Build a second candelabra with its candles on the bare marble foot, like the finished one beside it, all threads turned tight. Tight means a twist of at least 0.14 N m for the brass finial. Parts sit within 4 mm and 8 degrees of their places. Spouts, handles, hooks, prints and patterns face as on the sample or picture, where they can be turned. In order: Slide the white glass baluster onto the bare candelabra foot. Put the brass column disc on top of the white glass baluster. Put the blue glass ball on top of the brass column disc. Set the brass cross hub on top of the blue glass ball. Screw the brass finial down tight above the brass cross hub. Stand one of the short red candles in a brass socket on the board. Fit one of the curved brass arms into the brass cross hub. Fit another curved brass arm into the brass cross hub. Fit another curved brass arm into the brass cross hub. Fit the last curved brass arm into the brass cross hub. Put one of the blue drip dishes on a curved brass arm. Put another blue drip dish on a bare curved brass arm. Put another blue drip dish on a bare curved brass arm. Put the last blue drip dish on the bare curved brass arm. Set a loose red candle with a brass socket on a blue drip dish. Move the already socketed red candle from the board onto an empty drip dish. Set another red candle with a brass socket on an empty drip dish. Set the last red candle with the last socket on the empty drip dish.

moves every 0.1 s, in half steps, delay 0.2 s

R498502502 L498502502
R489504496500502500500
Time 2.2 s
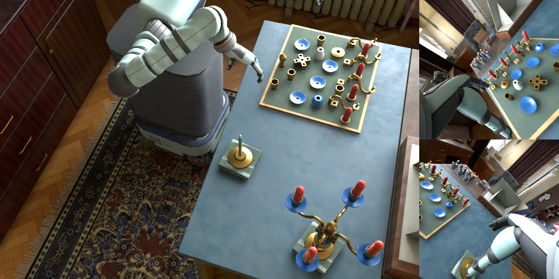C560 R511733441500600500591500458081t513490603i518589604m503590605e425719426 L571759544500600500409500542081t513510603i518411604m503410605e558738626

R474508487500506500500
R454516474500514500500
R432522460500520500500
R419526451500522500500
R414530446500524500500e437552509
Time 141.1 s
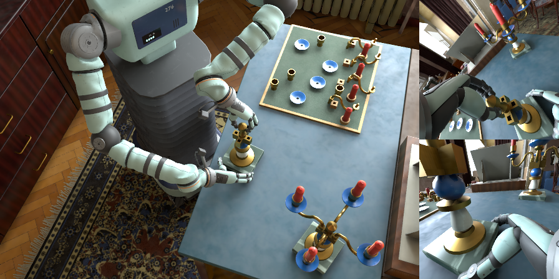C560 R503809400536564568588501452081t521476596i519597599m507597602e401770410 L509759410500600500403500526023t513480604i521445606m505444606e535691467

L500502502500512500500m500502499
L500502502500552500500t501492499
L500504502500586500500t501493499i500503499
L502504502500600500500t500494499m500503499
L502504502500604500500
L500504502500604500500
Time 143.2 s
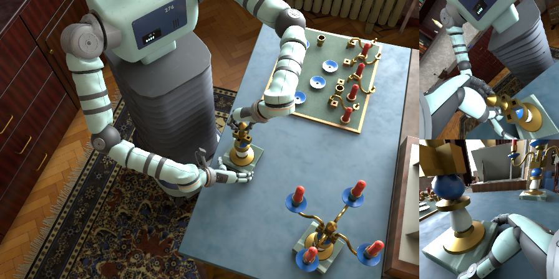C560 R503809401536564568588501453081t522476596i520597599m507597602e401770410 L508759410499600499597501475021t513478605i520443605m505445605e545720473

Lt498496499i500503499
Lt500499500i500501500
Lt501501500i500499500m500499500
Lt500502500i500498500m500498500
Lt500502500i500498500m500497500
Lt500503500i500497500m500497500
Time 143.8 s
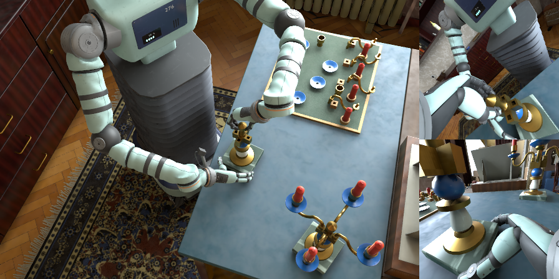C560 R503809401536564568588501453081t521476596i520597599m507597602e401770410 L509759411500600499597500474023t514479605i520442606m505444605e545719473

Lt500504500i500496500m500494500
hold
Lm500497500
Lt499501500
L500502502500488500500
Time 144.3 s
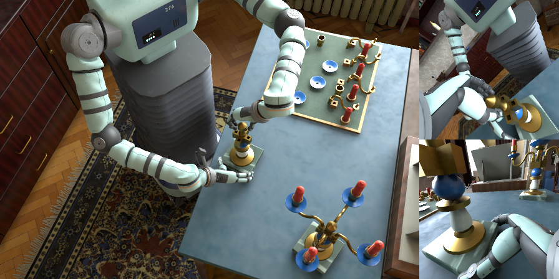C560 R503809401536564568588501453081t521476596i520597599m507597602e401770410 L509759411500600499597500474033t513483605i520438605m505438605e545719473

L500502502500448500500
L500502502500412500500
L500502502500398500500
L500502502500396502500
L500502502500396502500
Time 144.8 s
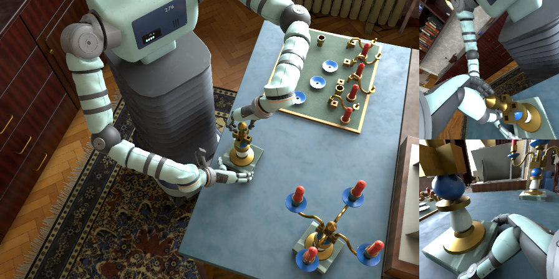C560 R503809400536564568588501453081t521476596i520597599m507597602e401770410 L509760411501600500598499520034t512484605i520437605m505438605e554720484

L498502502500398502500
L496500501500398502500
L498500502500398502500
L498502500500398500500
L498502498500396500500
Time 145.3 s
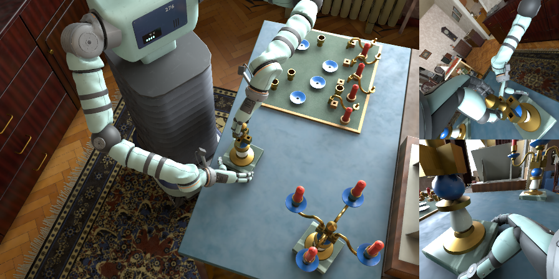C560 R503809400536564568588501453081t521476596i520597599m507597602e401770410 L509759411500600501538499592034t512484605i520437605m505438605e559710492

L498500498498394500500
L500500500498396500500
L500502500500396498500
L498502500502396498500
L498500500502396498500
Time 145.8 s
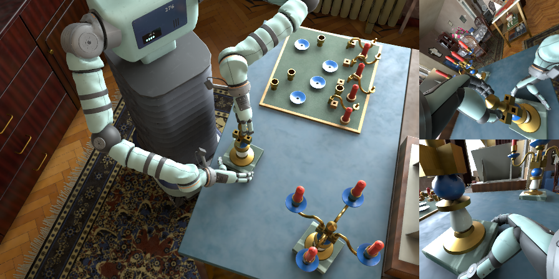C560 R503809400536564568588501453081t521476596i520597599m507597602e401770410 L509759411499600500444500583034t512484605i520437605m505438605e549701478

L500500500500410498500
L500500500500448498500
hold
hold
Lt500498500i500502500m500501500
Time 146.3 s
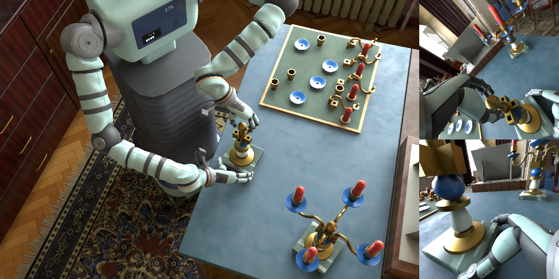C560 R503809400536564568588501453081t521476596i520597599m507597602e401770410 L509759411500600499403500526034t512484605i520437605m505438605e535691467

Lt500494500i500505500m500505500
Li500505500
Lt500495500i500506500m500505500
Lt500499500i500506500m500505500
Li500506500m500505500
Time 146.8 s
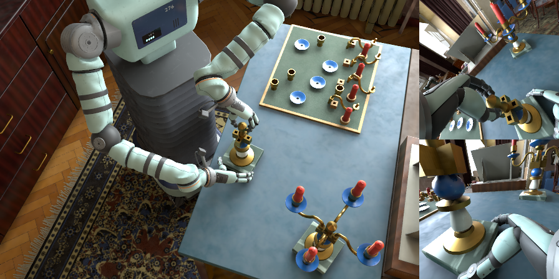C560 R503809400536564568588501453081t521476596i520597599m507597602e401770410 L509759411500600500403500526025t512479605i520442605m505442605e535691467

Li500501500m500506500
Lt501495499i499502499m500501499
Lt501490497i499504498m500502498
Lt501490498
Lt501492498
L500502502500530500500
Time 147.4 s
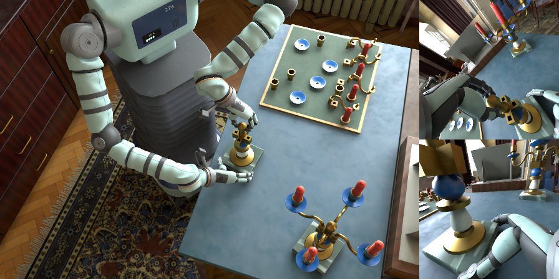C560 R503809400536564568588501453081t521476596i520597599m507597602e401770410 L509759411500600500403500526021t513478604i520444605m505445605e535691467

L500502502500574500500i499505499m500503499
L500502502500596500500t499493498
L500502502500602500500t497492498i499507499
L500502502500604502500t496492498i499508498m500503499
L498502500500604500500t495492498i499509498
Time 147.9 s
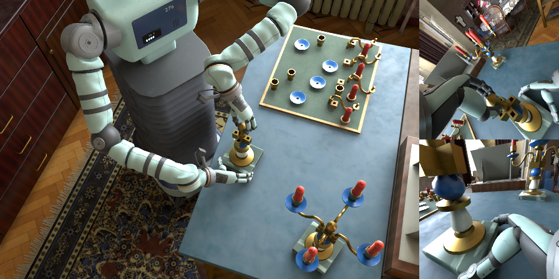C560 R503809400536564568588501452081t521476596i519597599m507597602e401770410 L509759411500600500439500579020t516477604i520442606m505446605e550702478

L494502499500604500500i500509498
L492502501500606502500
L492502501500606502500m501499500
L494502501500604502500m500498501
L495504503502604502500t499495499m500501500
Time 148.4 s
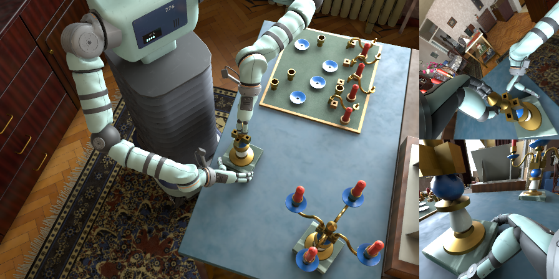C560 R503809400536564568588500453081t521476596i520596599m508597602e400770410 L509759411501600500532500595017t512475604i520442606m505449604e560711493

L495504503502604502500t500498500m500501500
L493504505502604502500t502496499
Rt494519508i496484505m495489502 L492504509502606500500
L494504511502608500500
L496502510502606500500
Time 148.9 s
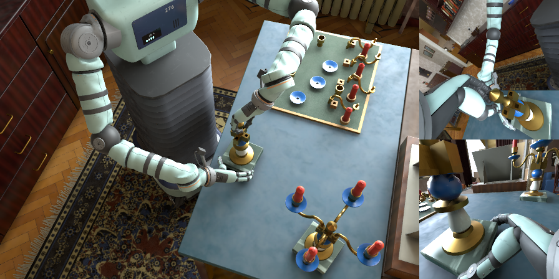C560 R503809401536564568588500453081t523476596i522596600m509596602e401770410 L509759410501600499596500528011t512470603i518443606m505449604e554719484

L496502510502576500500t501496499i501503499
Lt502494498
L501502508502508498500
hold
Lt503494499
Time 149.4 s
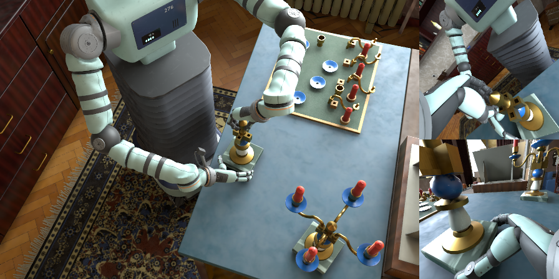C560 R503809401536564568589500454081t525475596i521596600m507596602e401770410 L508759411500600499597500475014t511473603i519445605m505449604e545719473

Lt501497500i500502500
Lt500501500i500499500
Li500499500m500499500
Lt503501500i500500499m500498500
Lt503501500i500499500m500497500
Rt492520507 Lt503503500i500497500m500496500
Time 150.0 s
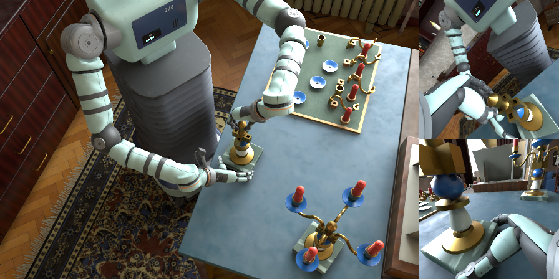C560 R503809401535564568589500454081t524476596i520596600m507596602e401770410 L508759411500600499597500475019t508476603i518441606m505448604e545719473

Lt503507501i501495500m501490501
Lt504509501m501489501
Li501499500
Rt493518507i499482506m498487502 Lt501502500m500498500
L500502500502470500500
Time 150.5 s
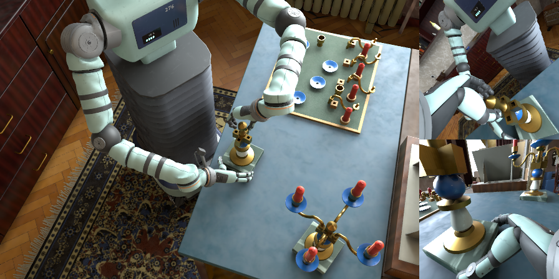C560 R503809401536564568588500453081t523477596i519598599m506597602e401770410 L509759411500600499597500474035t513484604i519437606m506436605e545719473

L500502500500426500500m500502500
L502502502500402500500
L501502504500398502500
L500502502500398502500e540470560
L498502500500396500500
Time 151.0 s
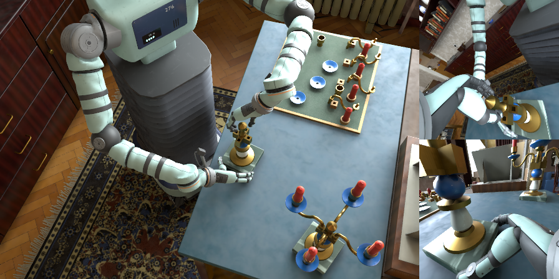C560 R503809400536564568588500453081t523477596i519598599m505597602e401770410 L509759411500600500592500539034t513484604i519438606m506437605e555719486

L498502500500396500500
Rt494517507 L498502502498398502500
L500500502498398502500
L500500500500396502500
L498502498500396500500
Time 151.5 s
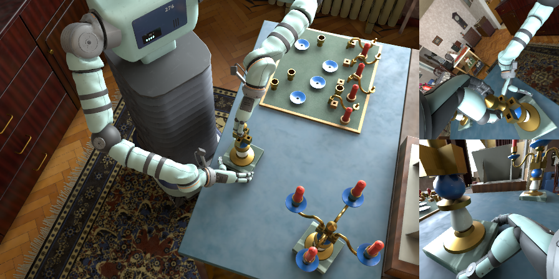C560 R503809400536564568588500453081t523477596i519598599m505597602e401770410 L509759412500600500520500598034t513484604i519438606m506437605e559707492

L498502498500396498500
L500500498500396498500
L500500500500396498500
L500502500500396498500
L500502500500398498500
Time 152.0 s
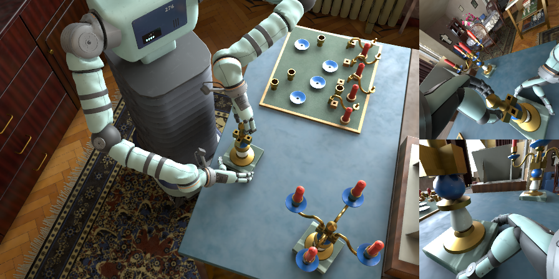C560 R503809400536564568588500453081t523476596i519598599m506597602e401770410 L509759412499600500429499571034t513484604i519438606m506437605e547697476

L500500500500428498500
L498498502502468498500
L500500502502492500500
hold
hold
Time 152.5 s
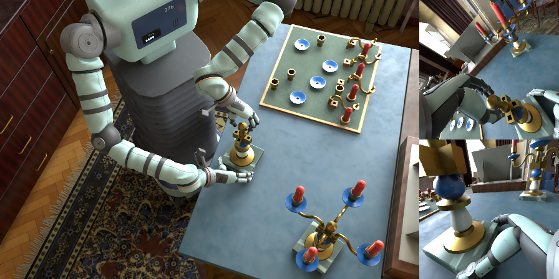C560 R503809400536564568588500453081t524476596i519598599m506597602e401770410 L509759411500600500403500525034t513484604i520438606m506437605e534689467

hold
Lt500497500i500505500m500504500
Lt500496500i500506500m500505500
Lt500496500i500506499
Rt494516506i499481505m497487502 Lt500496500i500506499m500505500
Lt500496500i500501500m500505500
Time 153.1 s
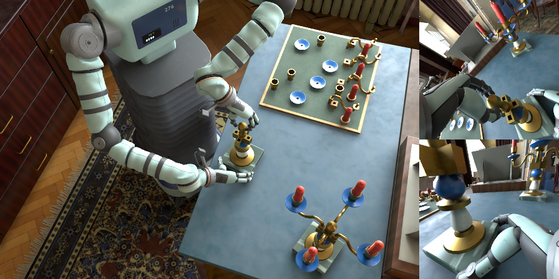C560 R503809400536564568588500453081t524476596i519598599m506597602e401770410 L509759411500600500403500526026t513481604i520443606m506442605e535689467

Lm500505500
Lt500501500m500505500
Lt500497499i500503499m499501499
Lt500493498i500505498m499503498
Li500505499
L500502502500514500500
L500502502500552500500
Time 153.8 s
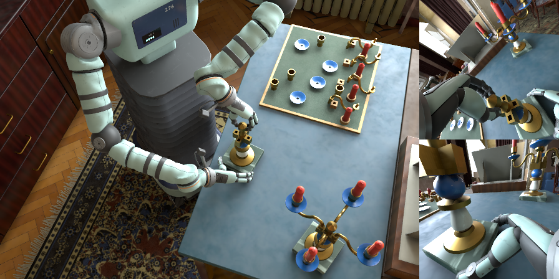C560 R503809400536564568588500453081t524477596i519597599m505597602e401770410 L509759411500600500403500526021t513478604i520444605m505446605e535689467

L500502502500586500500t500494499
L500502502500600500500t499494499i499506498
L500502502500604502500t498493499i499507498
L498504502500604502500i499509498
L494504501498604500500
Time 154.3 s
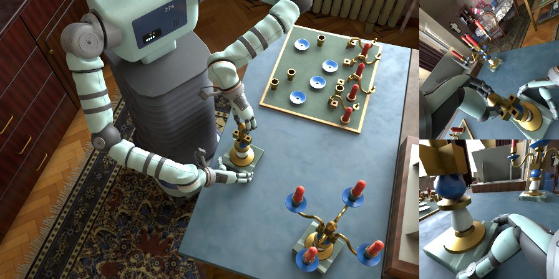C560 R503809400536564568588500453081t524477596i518597599m505597602e401770410 L510759412500600501447499585019t514476604i520441606m505448604e551701480

L492504501500604502500i500508498
L492504501502606502500t498495499
L494504501500606502500t498496499
L493504503500604502500t499498499m500501500
L493504503502604502500t501497499
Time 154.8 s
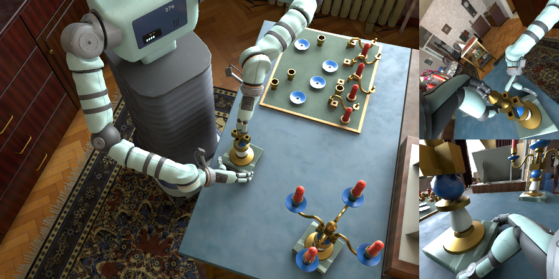C560 R503809400537564568588499453081t523477596i520596599m506596602e400770410 L510759411501600500541500591015t512473603i519442605m505448604e560710493

L491504505502606502500
Rt492519507i497484505m497489502 L492506509502606502500
L492506509504606503500
L494506511504606501500i502506499
L496506511502594500500t500498500i502504500m500501500
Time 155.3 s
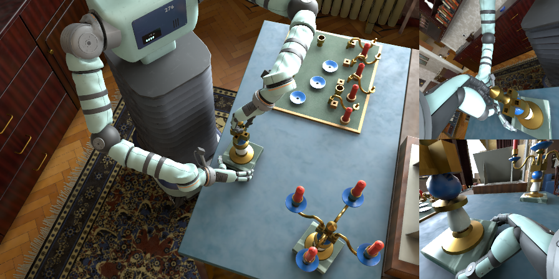C560 R503809401537564568589498454081t525477596i523596599m507596602e400771410 L509759410500600499598500518009t513470602i517447604m505450604e553718482

L496506510502554500500m500502500
Lt500498500
Lt500498500i502495503m500503500
Lt500497500
Lt500497499i502495502m500503499
